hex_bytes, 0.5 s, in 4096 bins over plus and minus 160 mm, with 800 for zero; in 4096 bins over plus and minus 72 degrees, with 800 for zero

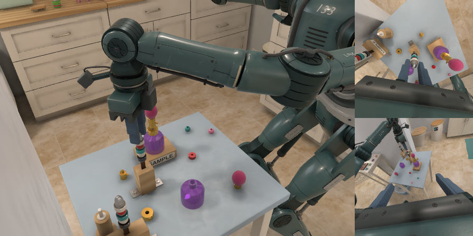R 109 233 904, -42 55 -72, -82 12 57, 110. L -96 409 477, 0 100 -1, 29 1 96, 22. Base. Camera 590, -2 61 79, 100 3 0

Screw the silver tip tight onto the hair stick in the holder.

8008008008008008000008027FE7FF7FF7FD162CD0800800800
